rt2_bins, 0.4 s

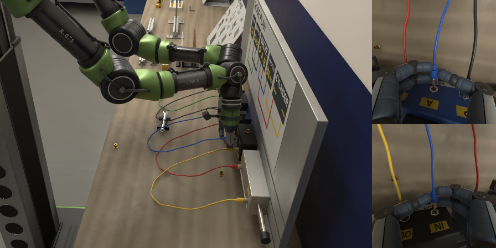R 610 -26 79, 0 23 -97, -8 97 23, 7, tips 0 -13 129, 12 11 130, -12 12 130. L 610 109 79, -2 -24 -97, 8 97 -24, 7, tips 0 14 129, 12 -11 130, -12 -11 130. Base. Camera 447 -996 826, 3 81 -58, 100 1 5

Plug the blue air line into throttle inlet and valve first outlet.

0 136 128 128 128 128 128 255 128 128 128 128 128 128 128 128 128 135 128 128 128 128 128 255 128 128 128 128 128 128 128 128 128 128 128 128
